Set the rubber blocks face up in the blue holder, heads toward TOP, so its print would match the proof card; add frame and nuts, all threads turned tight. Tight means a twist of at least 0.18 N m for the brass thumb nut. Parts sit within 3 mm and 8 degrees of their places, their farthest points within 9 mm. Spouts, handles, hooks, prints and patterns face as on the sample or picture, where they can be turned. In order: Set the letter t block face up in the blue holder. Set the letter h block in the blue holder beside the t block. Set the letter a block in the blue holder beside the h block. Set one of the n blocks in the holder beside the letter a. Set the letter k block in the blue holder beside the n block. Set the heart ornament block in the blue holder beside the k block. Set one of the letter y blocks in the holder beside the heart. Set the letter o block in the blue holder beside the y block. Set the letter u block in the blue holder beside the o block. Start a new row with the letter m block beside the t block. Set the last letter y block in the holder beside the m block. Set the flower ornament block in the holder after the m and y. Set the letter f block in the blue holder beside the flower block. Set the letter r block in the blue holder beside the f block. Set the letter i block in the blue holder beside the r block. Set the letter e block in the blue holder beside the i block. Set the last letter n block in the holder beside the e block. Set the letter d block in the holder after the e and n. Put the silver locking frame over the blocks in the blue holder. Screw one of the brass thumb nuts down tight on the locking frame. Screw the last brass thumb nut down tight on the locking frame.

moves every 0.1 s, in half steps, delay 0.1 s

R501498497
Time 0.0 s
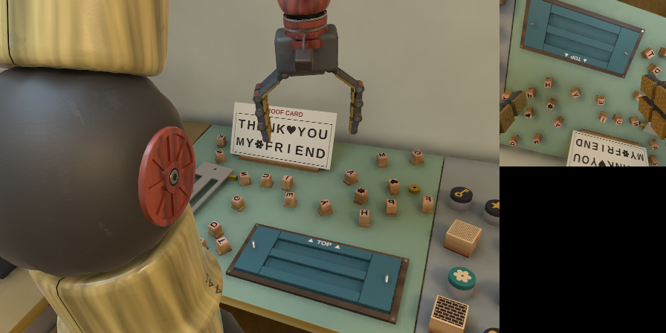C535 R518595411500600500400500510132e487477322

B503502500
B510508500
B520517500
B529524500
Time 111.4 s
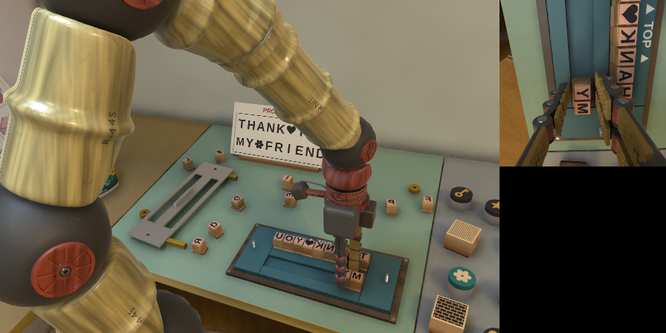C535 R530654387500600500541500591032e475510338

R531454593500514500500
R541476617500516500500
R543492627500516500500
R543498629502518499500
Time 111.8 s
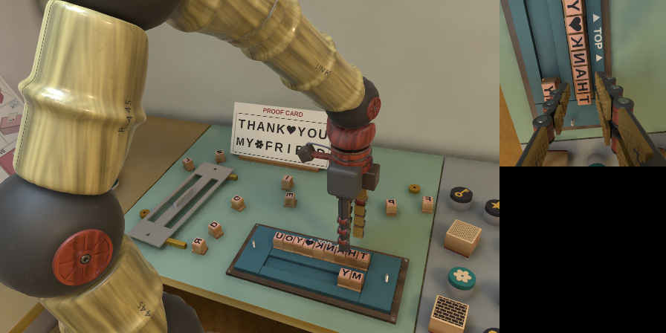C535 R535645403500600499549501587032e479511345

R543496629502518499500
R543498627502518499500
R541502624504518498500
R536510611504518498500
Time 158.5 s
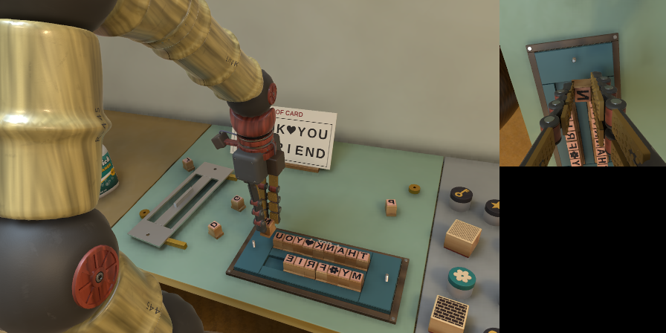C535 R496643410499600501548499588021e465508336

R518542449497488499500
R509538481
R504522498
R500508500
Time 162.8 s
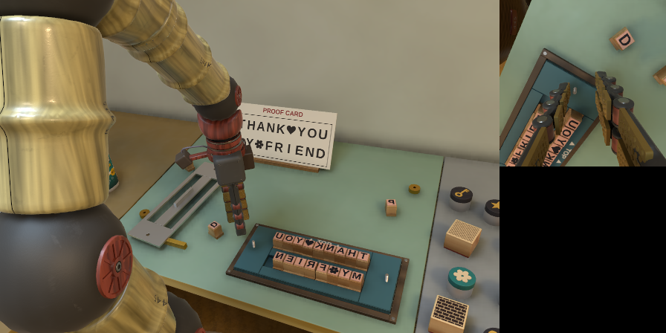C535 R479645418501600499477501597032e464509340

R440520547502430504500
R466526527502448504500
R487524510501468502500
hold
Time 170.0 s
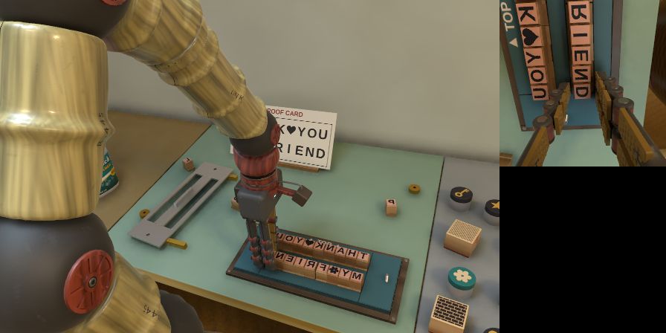C535 R495656402500600500458500409032e466510337

R501464497
R501468497
hold
hold
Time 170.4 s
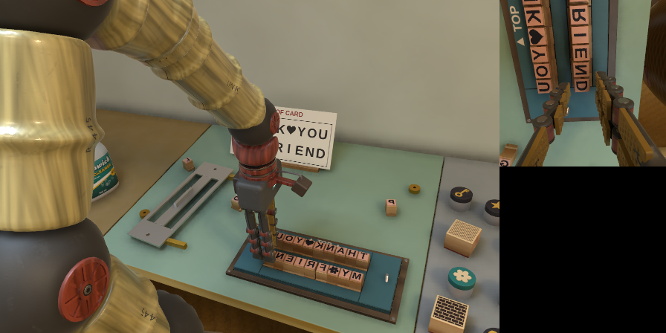C535 R495650402500600500458500409032e464509333

hold
hold
R495484504500494500540
R485472517500484500540
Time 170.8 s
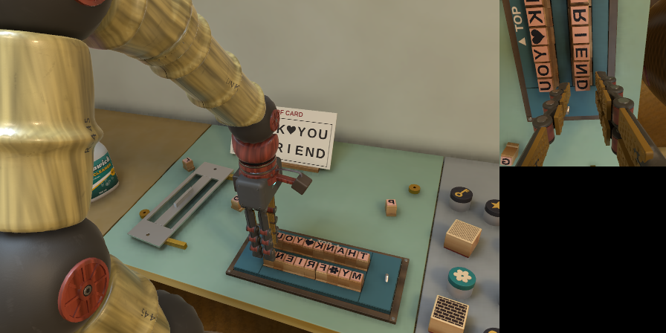C535 R495649402500600500458500409032e464509333

R464472548500468500540
R439486578500452500540
R423494602500440500540
R418496608501432502540
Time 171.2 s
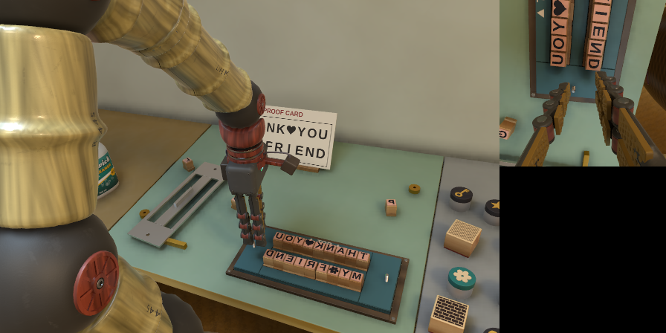C535 R489645411500600499477500403034e464509336

R417496607501426502540
R417498607502422504540
R417498607503422503540
R418498608503422503540
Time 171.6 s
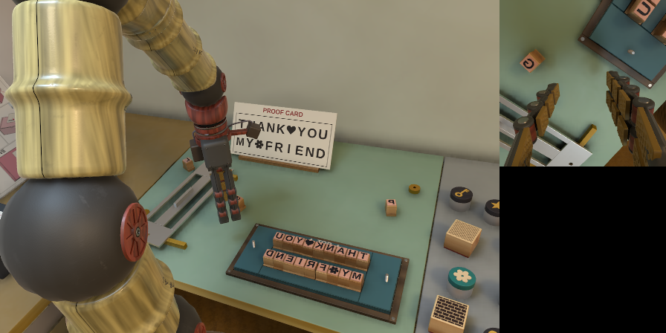C535 R472645433501600499526498403065e464511352

R416498609503426503535
R419500606502430504500
R430516592501438502500
R444532573503446501500
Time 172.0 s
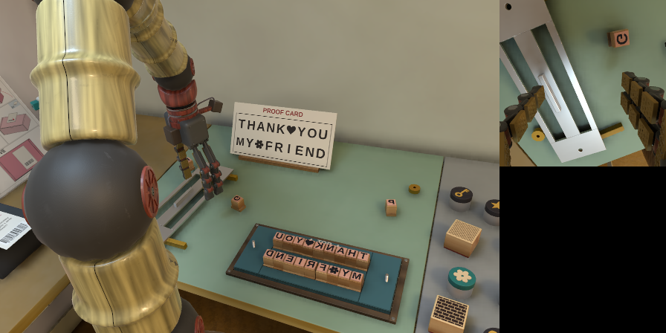C535 R455646454501600499570499429100e459516369

R468542542503466503500
R489536515503484503500
R504522498
hold
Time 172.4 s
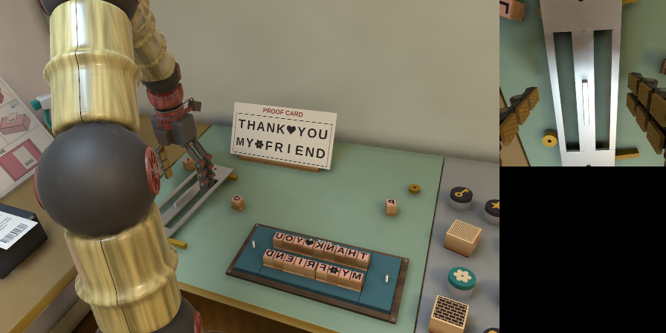C535 R447653464500600499586499449109e456522380

hold
hold
hold
R504504498500500500495
R504510500
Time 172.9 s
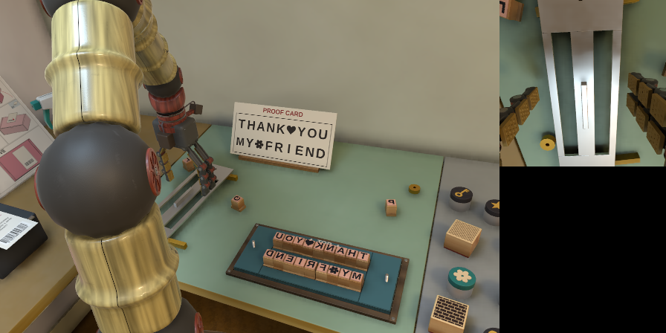C535 R447654464500600500586500449109e456522380

R504518500
R504518500
R503518497
R503514497
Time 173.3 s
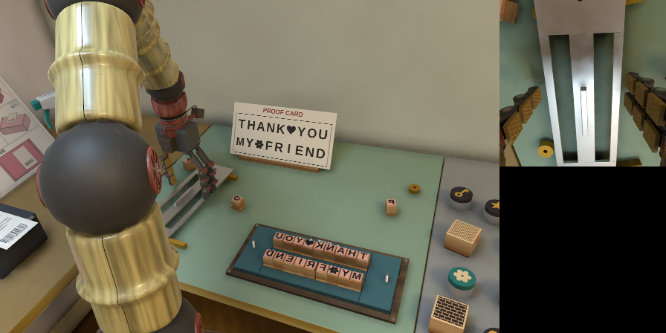C535 R448658465500600500586500449104e456524382

R501508497
hold
hold
hold
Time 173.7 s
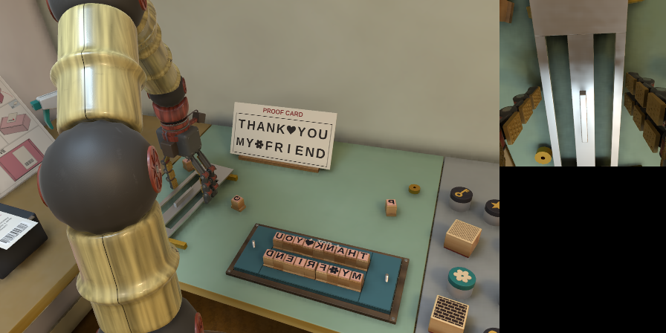C535 R448660465500600500586500449104e456525383

hold
hold
R503496497
hold
hold
hold
R501496497500500500487
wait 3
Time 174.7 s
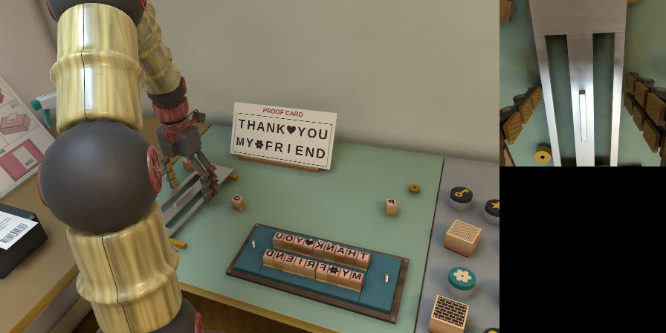C535 R448660464500600500586500449104e456524383

hold
hold
hold
hold
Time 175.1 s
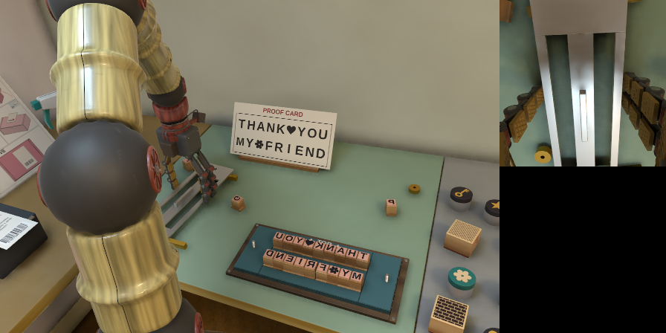C535 R448660464500600500586500449097e456524383

R502496499500500500492
hold
hold
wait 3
R501478497
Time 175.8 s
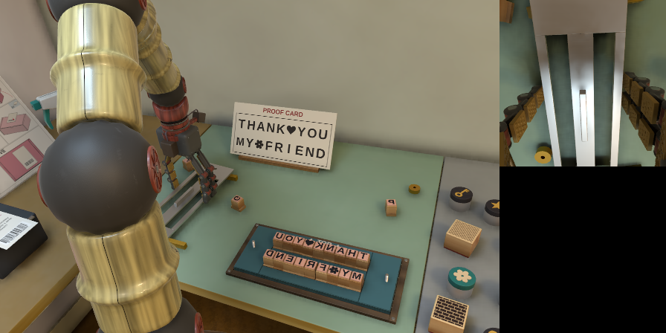C535 R448660465500600500586500449096e456524383

R503456497500504500500
R512428488501514502500
R528420473500524500500
R552438452500532500500
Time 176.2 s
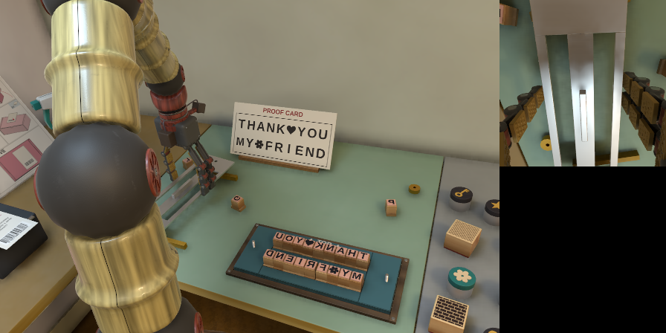C535 R449651463500600500583500444096e457521379

R572466435500536500500
R586488425498538501500
R587494424498542501500
R585496423497544499500
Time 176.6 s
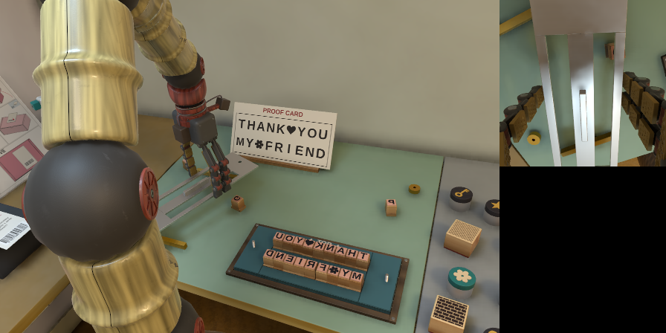C535 R463645451499600501566501425096e462515366

R585498423497546499500
R585496423499546498500
R585498423499548498500
R585496423499548498500
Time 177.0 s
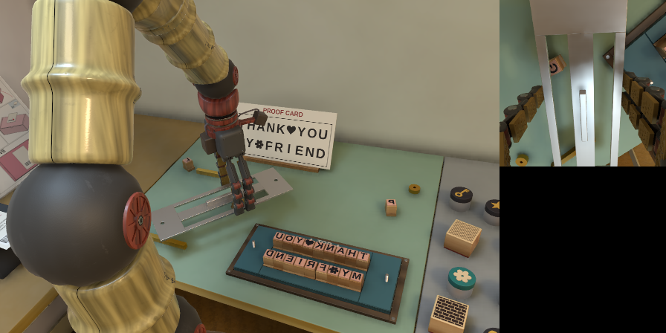C535 R480645436499600501539501408096e466512355

R585496423497548499500
R585496423497548499500
R585498423497548499500
R585498423497546499500
